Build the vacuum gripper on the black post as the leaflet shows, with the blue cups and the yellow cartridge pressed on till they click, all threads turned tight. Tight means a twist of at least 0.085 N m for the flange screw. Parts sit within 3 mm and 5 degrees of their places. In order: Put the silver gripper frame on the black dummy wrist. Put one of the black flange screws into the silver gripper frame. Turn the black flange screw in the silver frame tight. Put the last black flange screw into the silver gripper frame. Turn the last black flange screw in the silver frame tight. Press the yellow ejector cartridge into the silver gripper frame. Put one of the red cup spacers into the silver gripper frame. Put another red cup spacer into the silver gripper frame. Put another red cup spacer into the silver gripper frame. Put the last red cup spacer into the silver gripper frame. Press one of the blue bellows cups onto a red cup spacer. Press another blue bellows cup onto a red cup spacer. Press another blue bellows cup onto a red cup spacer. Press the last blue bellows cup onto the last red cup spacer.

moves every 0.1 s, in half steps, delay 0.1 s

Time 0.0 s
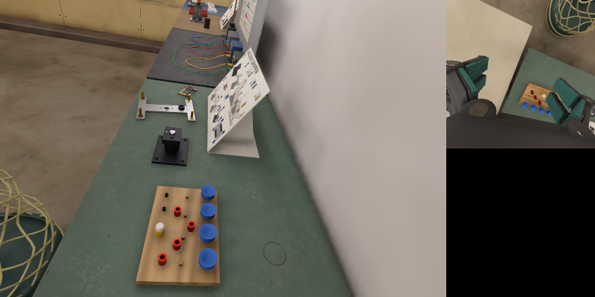C539 R446561269501600500486500599112e367461347

hold
R501502513e490496498
R502504533e476488495
R502508561500498500500e466488504
R502512589500498500468e460488510
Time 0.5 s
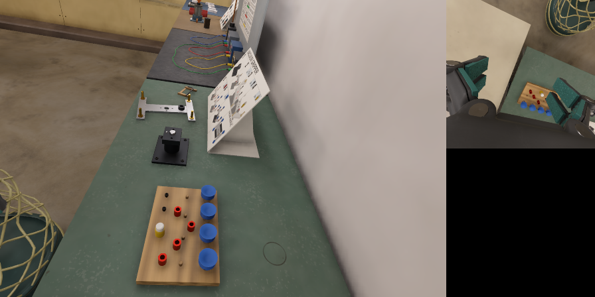C539 R447562273501600500486500599112e365460347

R507516605e454486508
R507518610e457486505
R508518608e463488501
R507518610502498501500e466488493
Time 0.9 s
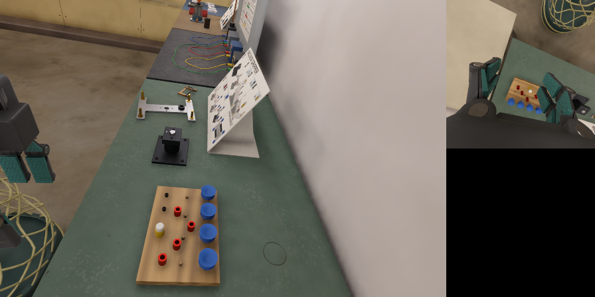C539 R448566295501600499485501599080e356458350

R507518612e472490494
R505518609e479492492
R505518609e486492486
R508518608e492494486
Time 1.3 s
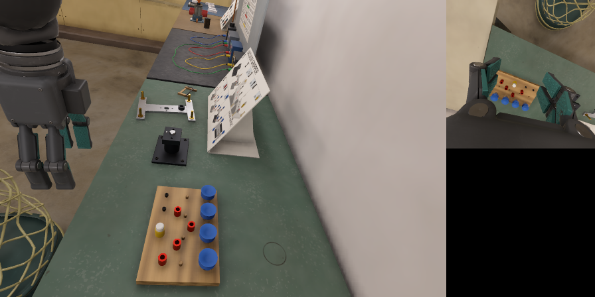C539 R450570319500600499484501599080e350456350

R507520610503498499500e500494477
R507520612e508494473
R507520610e516496474
R508520608e527500470
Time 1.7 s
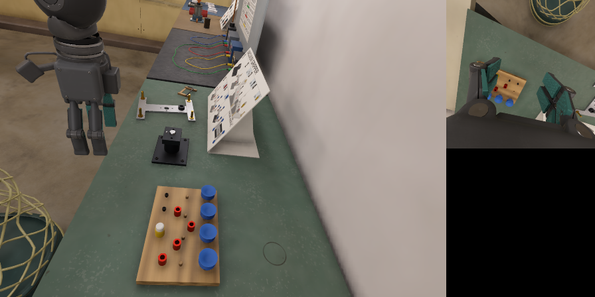C539 R452574343501600499483501599080e349455347

R510520609e530504477
R508520608e535508488
R507522610502498501500e541512492
R507522612e545514500
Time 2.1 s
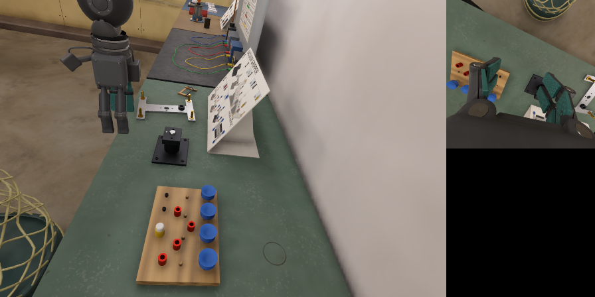C539 R454579366500600499483501599080e355456345

R507524610e548518503
R508522608e552520503
R508524608e552526509
R510524609e555530513
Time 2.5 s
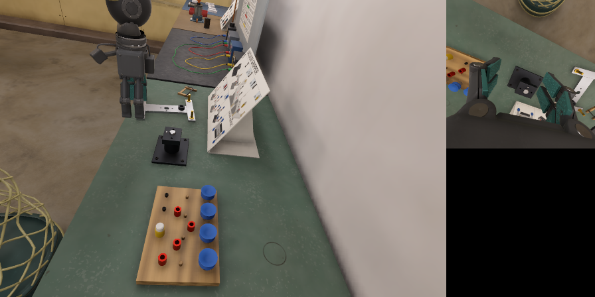C539 R456584390500600499482501598080e365460346

R510526609e561534515
R508526608502498501500e555534525
R506528607e554538531
R506528607e554544531
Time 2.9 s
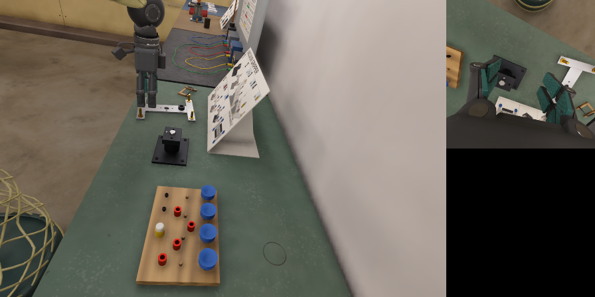C539 R458589413500600499481501598080e376467351

R508528608e557550530
R510530609e551552539
R509532606e557558535
R506534607503498499500e563564531
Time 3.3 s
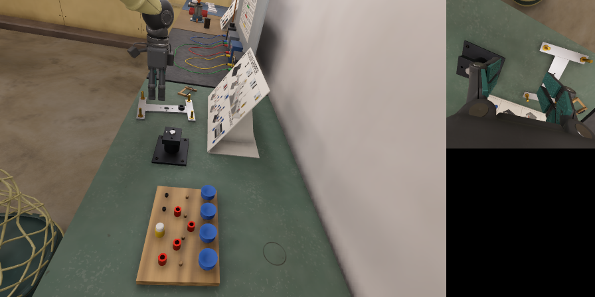C539 R460595437500600499481501598080e388477359

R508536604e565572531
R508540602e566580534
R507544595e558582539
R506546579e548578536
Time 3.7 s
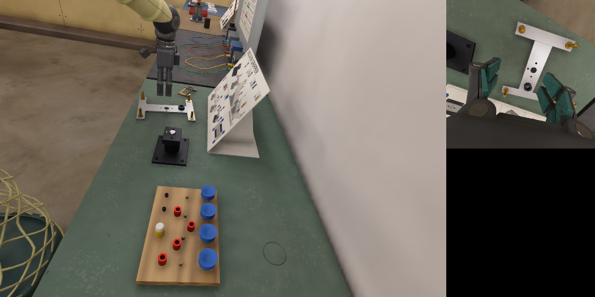C539 R461603459500600499480501598080e402493367

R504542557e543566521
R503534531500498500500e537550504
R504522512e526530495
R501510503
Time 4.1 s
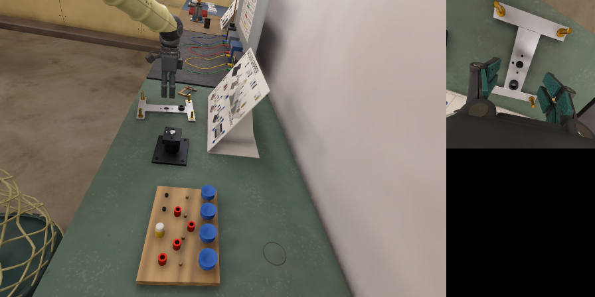C539 R462611470499600499480501598080e411507372

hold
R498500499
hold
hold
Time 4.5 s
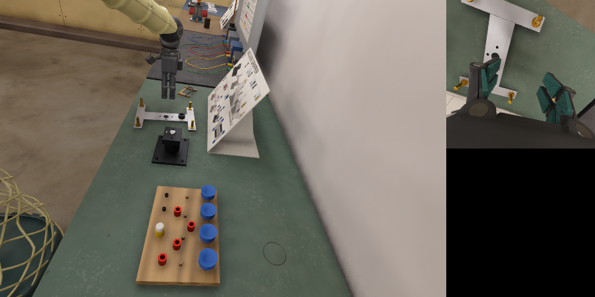C539 R462611470500600499479501598080e412509372

hold
hold
R502498479
R506496457503502499500
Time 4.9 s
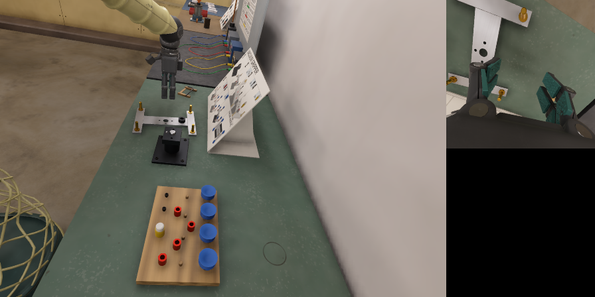C539 R462612470500600499479501598080e412509371

R508496435503504499500
R509500426e509472442
R507508443500502500500
R505512465
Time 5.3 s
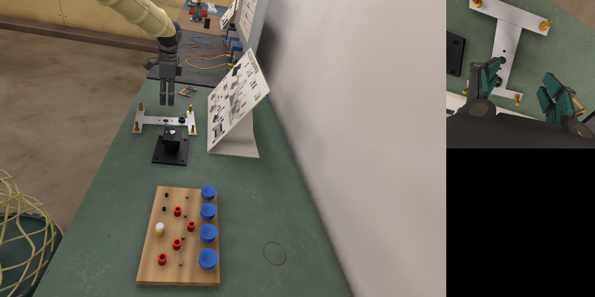C539 R464612456500600501481499598080e413503362

R501508487
R499504497
hold
hold
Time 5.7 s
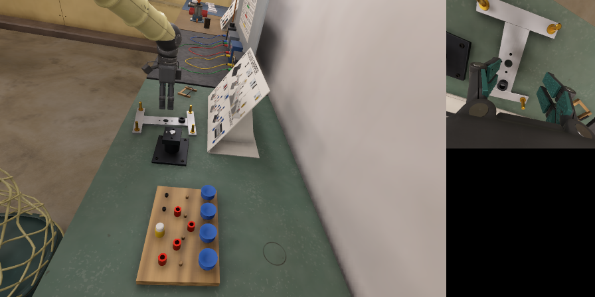C539 R464613453500600501482500598080e414502358

R503510486
R504524472499502502500
R506542462
R507556464
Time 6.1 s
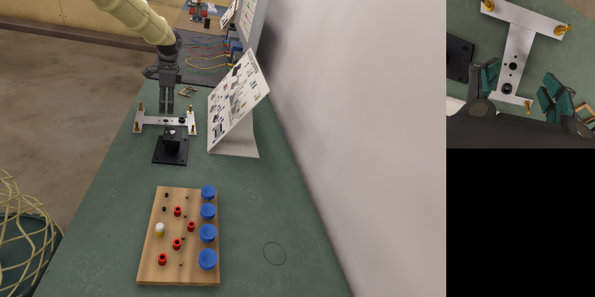C539 R465617449500600500483500598080e415502357

R504556478e517520496
R498546493498500499500e513522505
R498532499
R499520502
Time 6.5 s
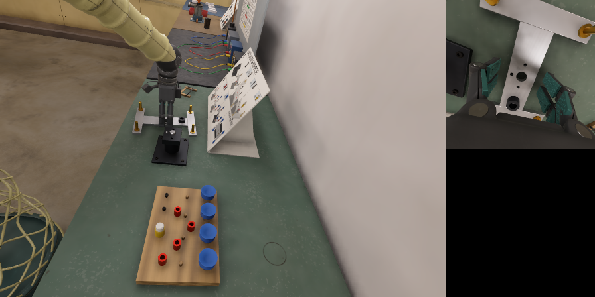C539 R465628445500600500483500598080e418506356

hold
hold
R500500500500500500460
R498500499500500500460
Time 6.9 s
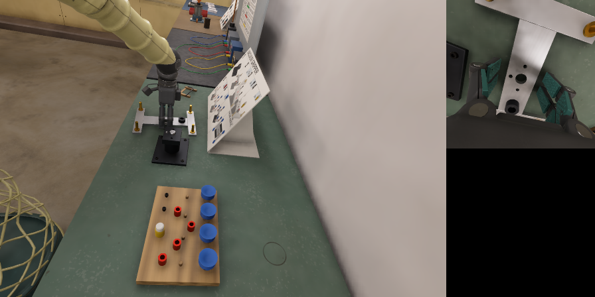C539 R465630445500600500483500598080e418507357

R498500499500500500460
R500500500500500500460
R500500500500500500490
R500500500500500500490
R500500500500500500490
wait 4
R500482500
R502460501500502500500
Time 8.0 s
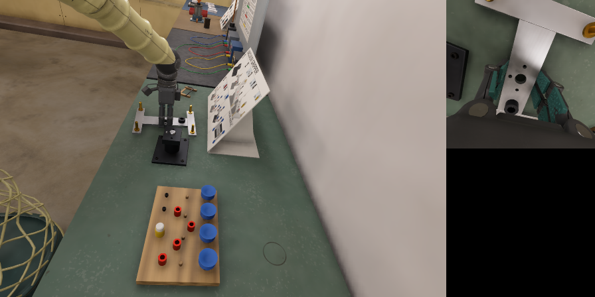C539 R465630445500600500483500598054e418507357

R502428501500506500500
R500402496500514500500e476454478
R496396483500530500500
R496402471500544500500
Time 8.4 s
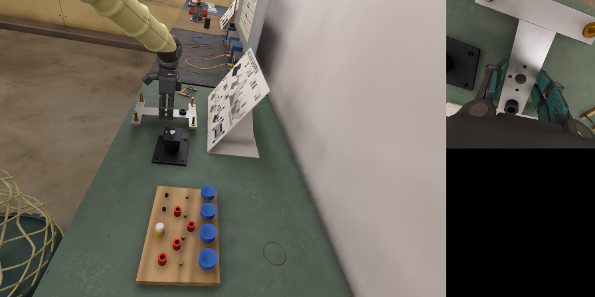C539 R465617445500600499488500599054e415501354

R496420455500552500500
R493434446500554500500
R490452436498554499500e458446469
R489462434498554499500
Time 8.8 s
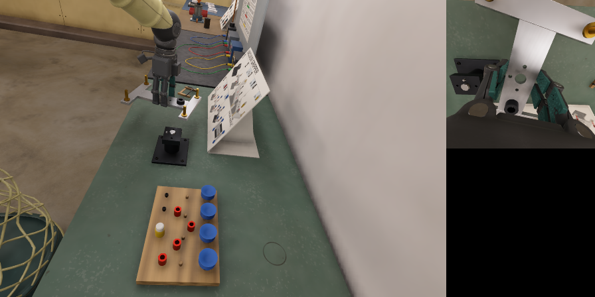C539 R464600436499600500525500597054e405487348

R490472432498552499500
R490478430498552499500
R489486429500552500500
R489492429499552502500
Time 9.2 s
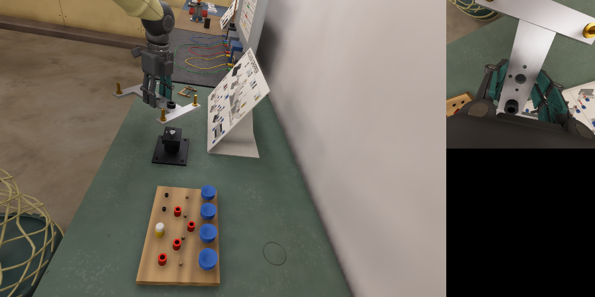C539 R462595423500600500558500582054e395477343

R490496432497552501500e465472486
R491502434498552499500e467476492
R489508438498554499500e466480500
R489510444498552499500e469484508
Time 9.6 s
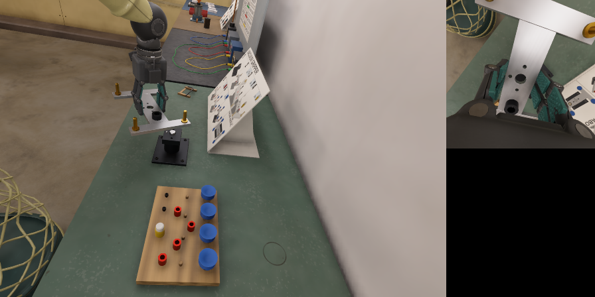C539 R459595406500600500588500548054e387470340

R492514459498546499500
R495514473498540499500
R498512484497528501500
R498506493500518500500
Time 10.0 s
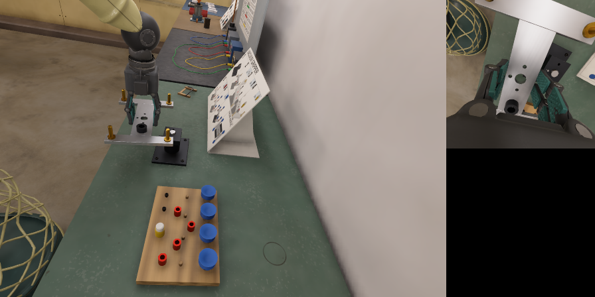C539 R458599397500600500599500513054e382467342

R498502499500508500500
R498496499
hold
hold
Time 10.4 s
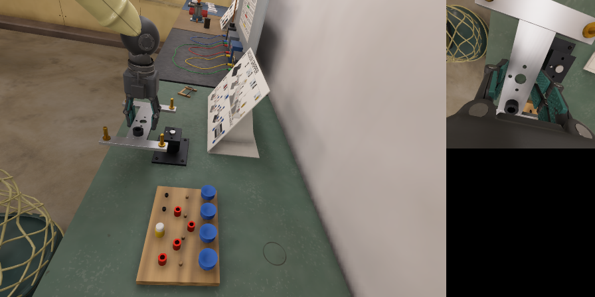C539 R458600396499600500600501505054e381468344

R519498507
R540498518
R563502526
R575508529e553540518
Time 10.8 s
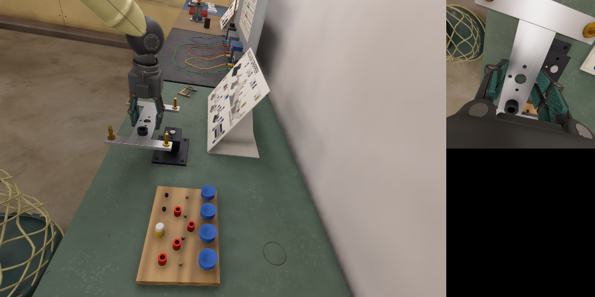C539 R462600398499600500600501505054e384470346

R570516529501500498500e554544516
R557524524
R531524514
R510520506
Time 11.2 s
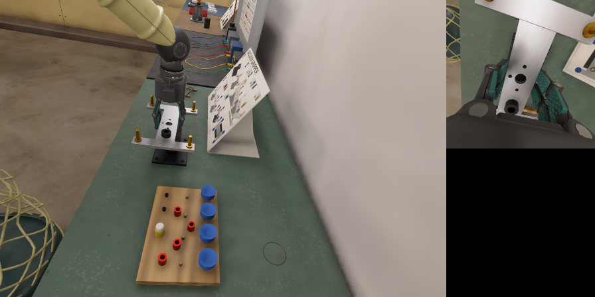C539 R477604403499600500600501505054e395479350

R500514500
R498514499
R498514499
R497512501
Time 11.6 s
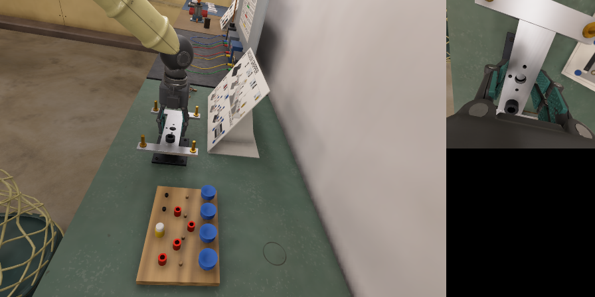C539 R478609404500600500600500505054e397482351

R498504499
R498498499
hold
hold
R498500499500498500518
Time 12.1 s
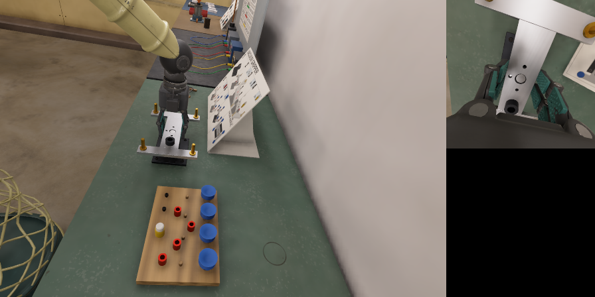C539 R478611404500600500600500505054e398482352

hold
hold
hold
R500492500
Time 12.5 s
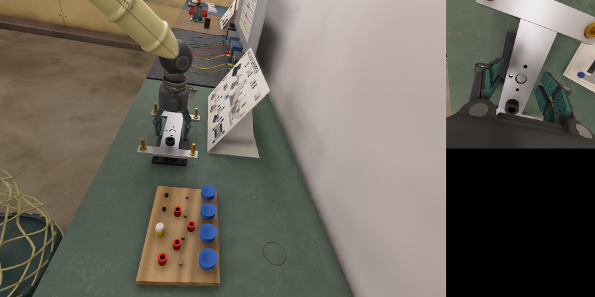C539 R478611404500600500600500506072e398482352

R500474500500498500500
R502454488500488500500
R507438466500474500500e493474446
R510438440500464500460e498472420
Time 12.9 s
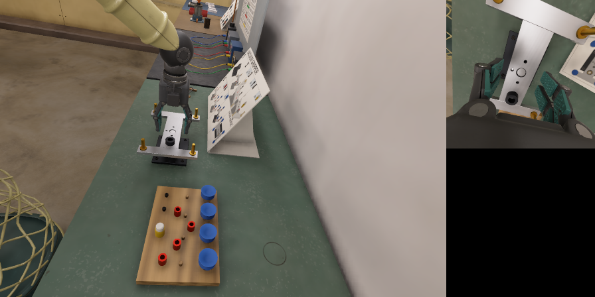C539 R478604402500600500599500512072e396480349

R513450415500460500460e504476405
R516470401499458502460
R519484394499458502474
R520498392500460500500
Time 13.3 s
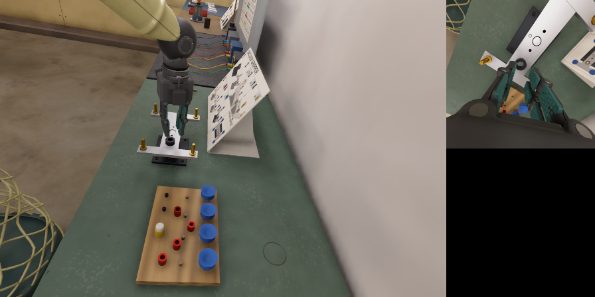C539 R481595383500600500591500542023e396475330

R517508393500460500500e514508401
R515524399498460499500e519516405
R516542403498460499500
R514554420499462502500
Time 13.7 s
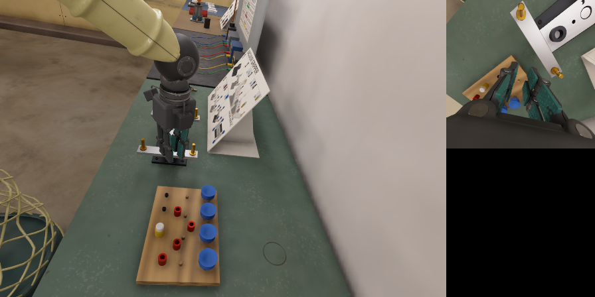C539 R485598361501600500574499567020e399476308

R510564442499468502500
R505560464498476499500
R502546484498484499500e521522484
R499524497500492500500
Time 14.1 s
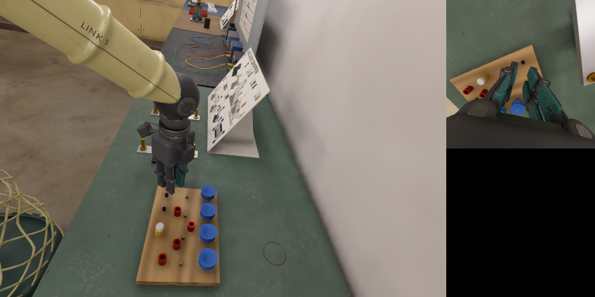C539 R487611349500600500558500582020e405483297

R499510502
hold
hold
hold
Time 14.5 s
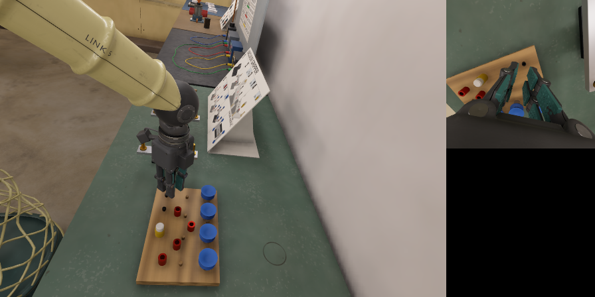C539 R487613349500600500556500583020e407485296

R502516501
R505532504499500497500
R504544506
R500544504
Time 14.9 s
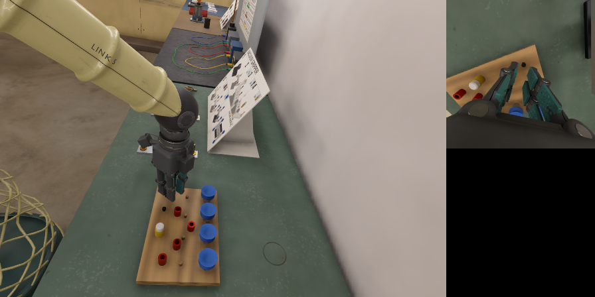C539 R487618349501600500556500583020e409486297

R498534499
R499520497
R500508500
hold
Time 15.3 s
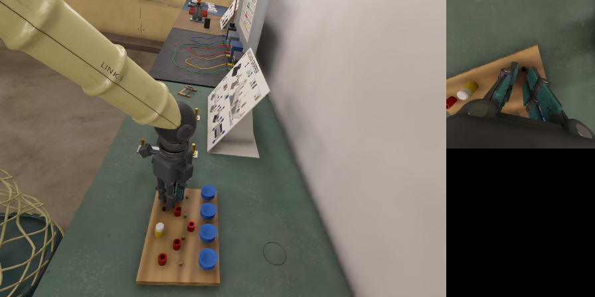C539 R487624349501600500556500583020e412489300

hold
R500498500500500500480
hold
hold
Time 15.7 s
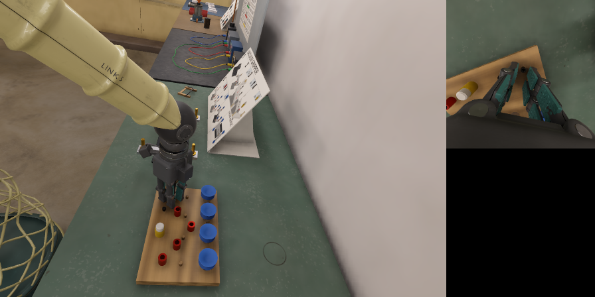C539 R487624350501600500556500583016e412489300

hold
hold
hold
R500482500500498500500
R499466502500492500500e488492480
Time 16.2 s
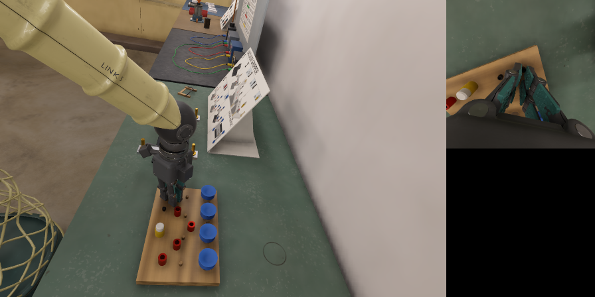C539 R487624350501600500556500583009e412489300

R498456506500468500500
R496456509499442502500
R496458516499426502500
R493458523500420500500e503514452
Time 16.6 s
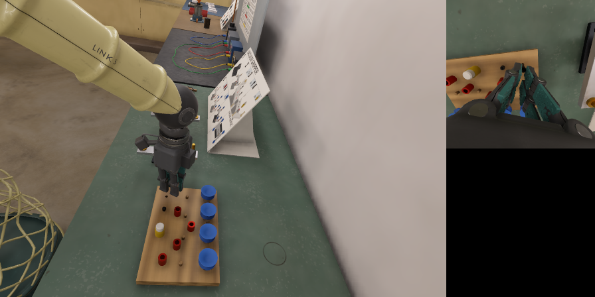C539 R487615351501600499528501596009e410488294

R491460529502418501500
R490464532501418503500
R490468537499418502500
R489468539500418500500e511522476
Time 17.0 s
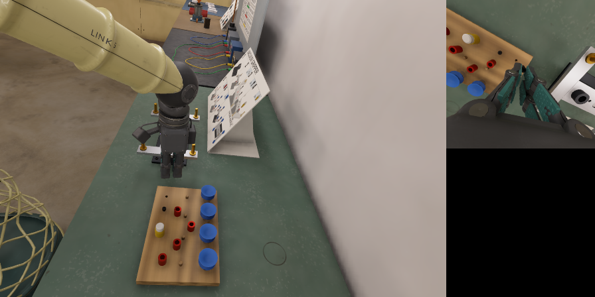C539 R485606357500600500467500594009e410491285

R489470541502418501500e515526478
R489474541502418501500e516524485
R488476543500418500500e518524492
R487478546500416500500e519524495
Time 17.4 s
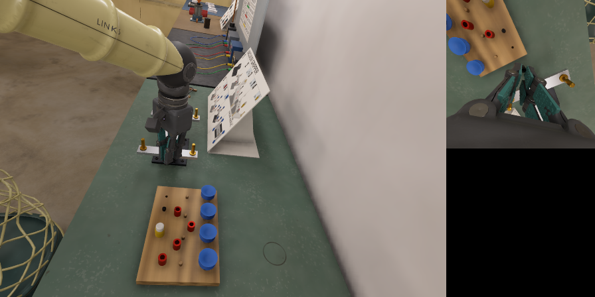C539 R483600366500600500419501558009e413495281

R487480544502418501500e520526499
R488482543502418501500e519524501
R488486543500418500500e522526504
R487488544500418500500e522526509
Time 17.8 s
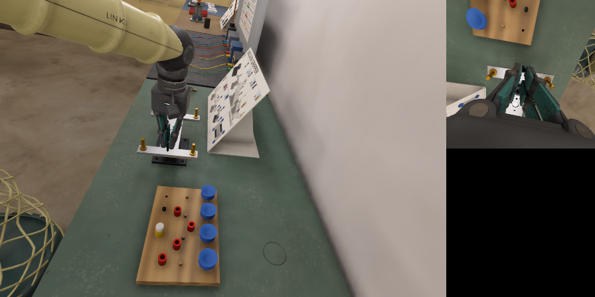C539 R480596375501600500400501499009e417500281

R487492544500418500500e522528510
R488494543502418501500e522528510
R487496540502418501500e522528510
R487498540502416501500e524530511
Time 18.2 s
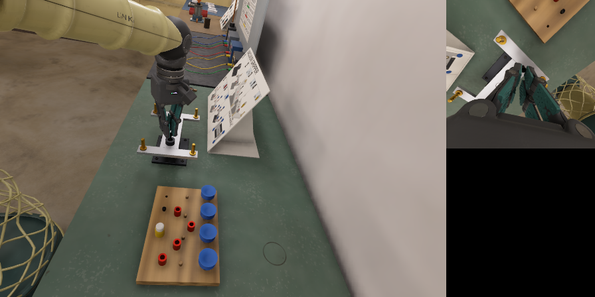C539 R478594385501600500419500442009e422506283

R488504538500416500500e523532513
R490508537500418500500e523532513
R492514531500418500500e523534513
R492518527500420500500e522536509
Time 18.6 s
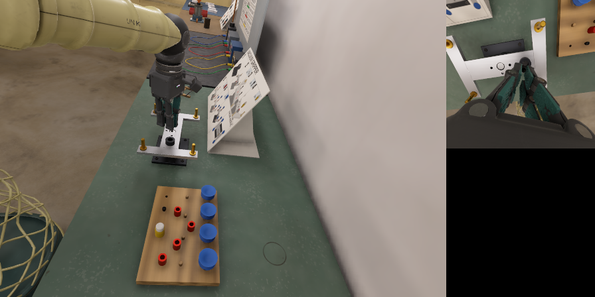C539 R476595393501600499469500405009e427513285

R492524521502426501500
R494526515502434501500
R497524507500452500500
R499516504500470500500
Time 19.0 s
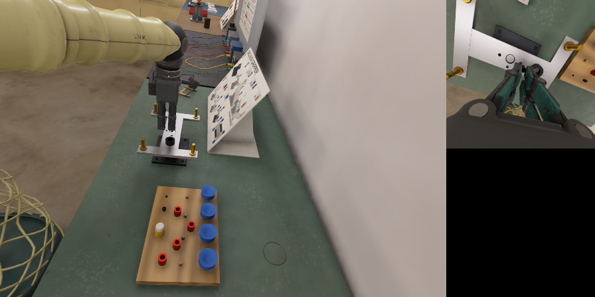C539 R475600397500600500521500402009e431520287

R497508501500486500500
hold
hold
hold
R501506503
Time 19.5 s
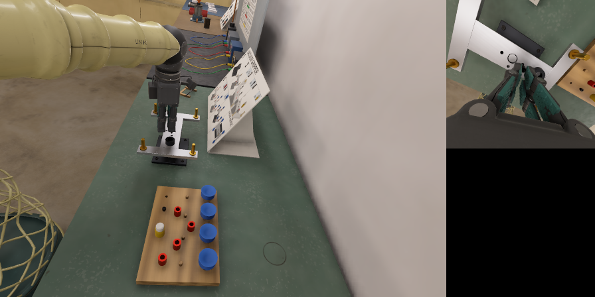C539 R474602397501600500530500405009e432522287

R501514503499500502500
R501516503e508516501
R500512500
R500508500
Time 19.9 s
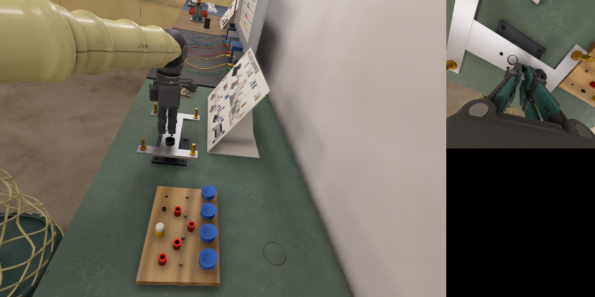C539 R475604397500600499530500405009e433523288

hold
hold
hold
R498506499
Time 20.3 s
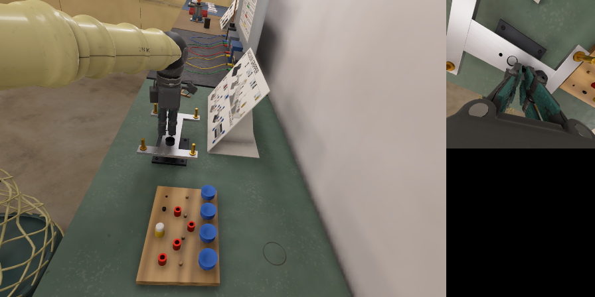C539 R475605397500600500530500404009e433524288

R498510499
R500512500
R499508502500508500500
R500504506500544500500
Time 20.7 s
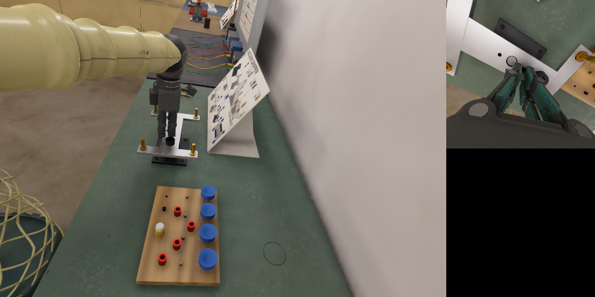C539 R475607397500600500530500404009e433525288

R499504513500582500500e492476521
R501504515498602499500e490470526
R502502516498608499500e488466532
R507502515500610500500e487464534
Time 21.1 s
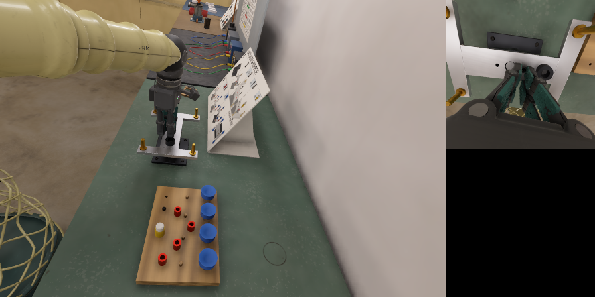C539 R474607399500600500480500402008e432520292

R508502512500608500500e485462535
R511502511498608499500e484462537
R512502507498608499500e483462539
R513502505498606499500e481462538
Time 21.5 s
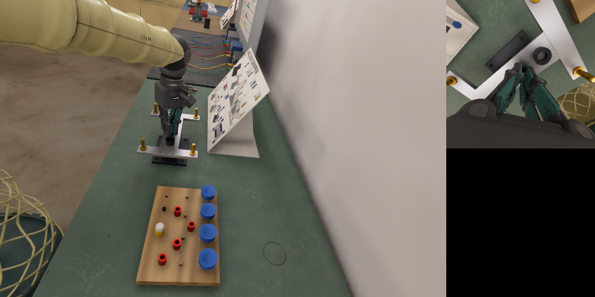C539 R476607402499600500415499448009e429512299

R515502501498608499500e479462539
R515502499498608499500e476460540
R514500497496608499500e474460539
R513500494496608499500e472460541
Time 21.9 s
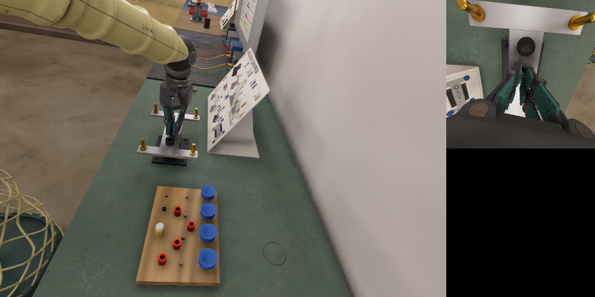C539 R480607402499600500403499526009e425504307

R510500491496608499500e469458542
R509500488497608497500e466458543
R505500487496608499500e465458547
R503498486498608499500e462458548
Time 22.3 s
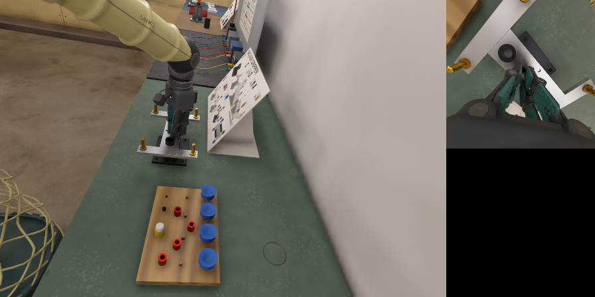C539 R482607400499600500452499588009e419496315

R501498487498602499500e462460550
R498498493496566499500e474476535
hold
R499498502500504500500
